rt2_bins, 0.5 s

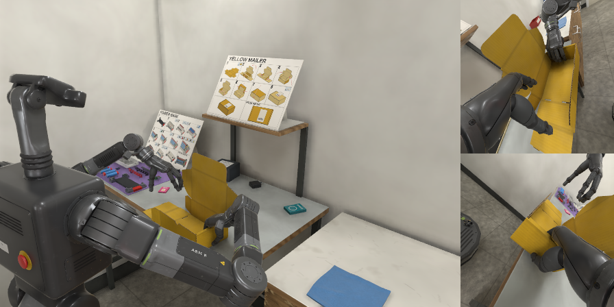R 450 -188 16, 3 13 -99, 13 98 13, 2, tips 18 44 121, 23 62 125, 4 60 124, -12 59 120, -28 58 109. L 503 80 138, -1 -14 -99, -36 92 -13, 96, tips 15 12 123, 21 -105 125, 4 -106 125, -13 -107 122, -28 -104 103. Base. Camera -375 -771 720, 80 50 -34, 53 -85 0

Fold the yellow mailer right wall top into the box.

0 127 128 121 128 127 129 255 128 128 128 128 128 128 128 128 128 128 128 128 128 128 128 141 151 125 112 129 88 0 128 128 128 128 128 128 128 128 128 128 128 128 128 128 128 128 128 128
